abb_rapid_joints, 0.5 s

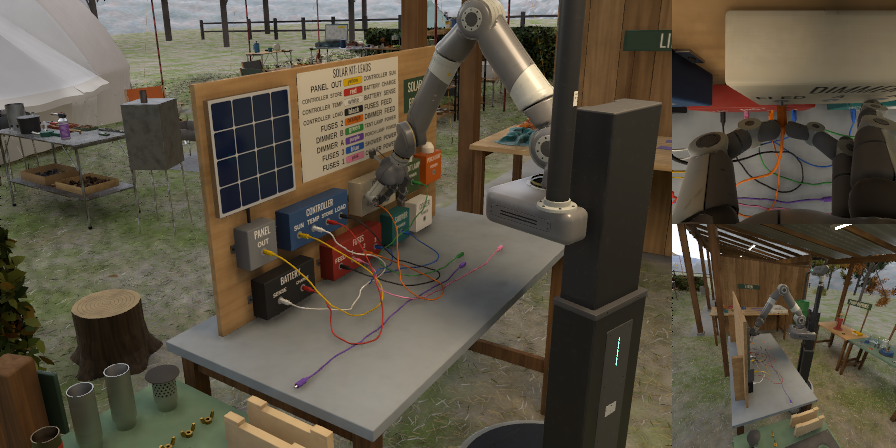R joints -13 31 1 121 25 -1 65, 629 147 222, 47 12 -88, 24 -97 0, 5, tips 0 -16 158, 30 107 171, 0 12 161, -30 95 176. Torso joints 898. Base. Camera -923 1365 851, 78 -53 -33, -57 -82 -4
MoveAbsJ [-13.4,31.3,1.1,120.8,25.5,-1.2,65.2], vmax, fine, tool0;
g_MoveTo 4.8;
Set_thumb [0.0,-16.5,158.3];
Set_index [30.3,106.7,171.1];
Set_middle [0.0,11.6,161.3];
Set_ring [-30.3,95.2,176.0];
Set_torso [897.6];
Set_base [0.0,0.0,0.0];

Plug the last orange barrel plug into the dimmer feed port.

MoveAbsJ [-2.1,32.3,13.6,126.2,24.2,-17.8,70.4], vmax, fine, tool0;
g_MoveTo 0.0;
Set_thumb [0.0,3.3,145.0];
Set_index [30.3,108.4,170.3];
Set_middle [0.0,-17.9,139.0];
Set_ring [-30.3,94.7,176.5];
